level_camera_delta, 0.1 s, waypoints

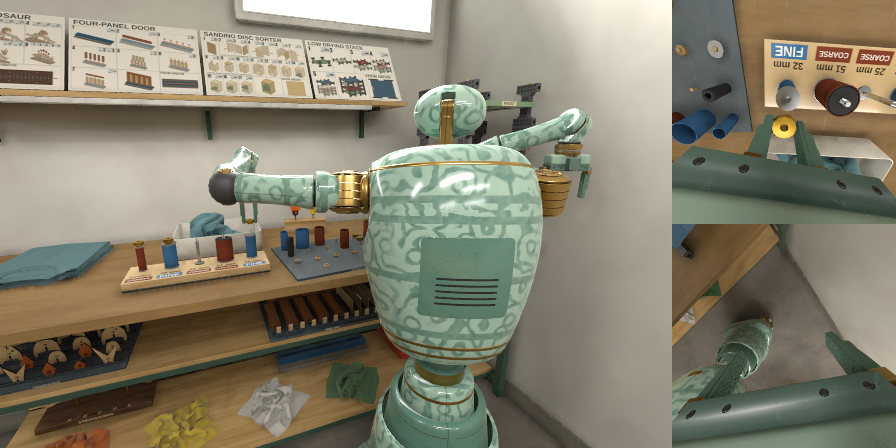R 704 178 1006, 0 100 0, 100 0 -7, 110. L -311 281 1123, 0 100 0, -98 0 -19, 30. Base. Camera 445, 0 26 97, 100 1 0

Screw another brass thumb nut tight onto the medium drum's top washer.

R500500500 L500500500500500500490 B500500500
